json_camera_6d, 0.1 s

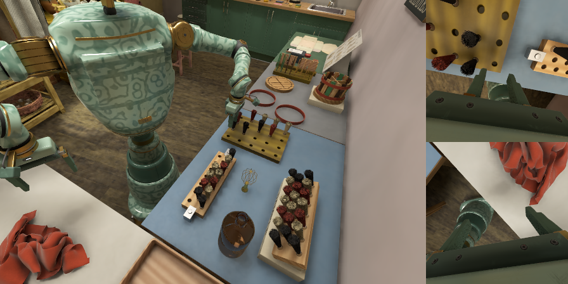R -477 101 560, -6 69 72, -82 38 -43, 110. L 94 -96 914, -6 70 72, -48 61 -63, 42. Base. Camera 710, 6 -69 -72
{"right": {"position": [-0.477, 0.101, 0.560], "rotation": [0.575, 0.610, -0.545, -0.816, 0.381, -0.434], "gripper": 0.110}, "left": {"position": [0.094, -0.096, 0.914], "rotation": [0.874, 0.383, -0.300, -0.483, 0.608, -0.630], "gripper": 0.042}, "base": [0.000, 0.000, 0.000]}

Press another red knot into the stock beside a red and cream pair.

{"right": {"position": [-0.477, 0.102, 0.560], "rotation": [0.575, 0.611, -0.545, -0.816, 0.380, -0.435], "gripper": 0.110}, "left": {"position": [0.113, -0.129, 0.952], "rotation": [0.874, 0.386, -0.296, -0.483, 0.611, -0.627], "gripper": 0.042}, "base": [0.000, 0.000, 0.000]}
